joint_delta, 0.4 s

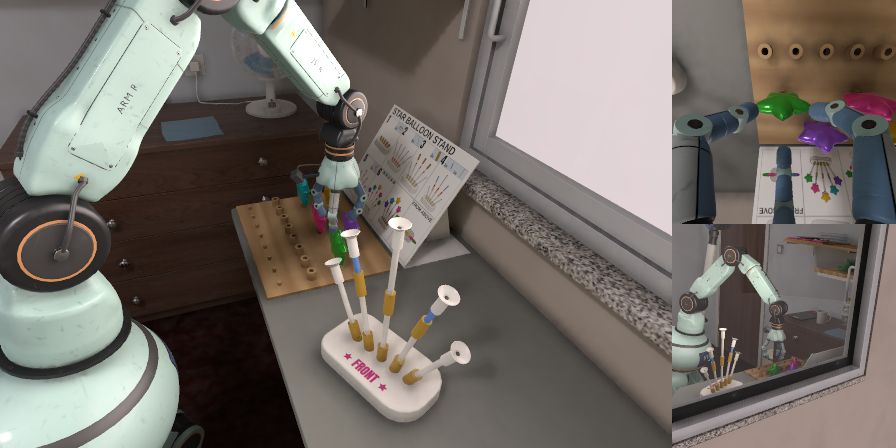R joints 8 28 101 2 43 -39, 478 -67 143, -1 1 -100, 87 49 0, 59, tips 0 -38 146, 32 19 146, -32 19 146. Torso joints 258. Base. Camera -148 -546 652, 66 51 -56, 62 -78 3

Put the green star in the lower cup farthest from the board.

R497546516493430512499t500500500i500500500m500500500 B500500500
